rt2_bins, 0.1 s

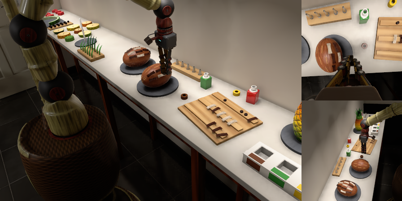R 501 -13 991, 2 8 -100, 10 -99 -8, 11. Base. Camera 48 -921 1510, 30 77 -55, 90 -43 -11

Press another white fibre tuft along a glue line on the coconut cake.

0 126 145 132 132 128 131 239 128 128 128
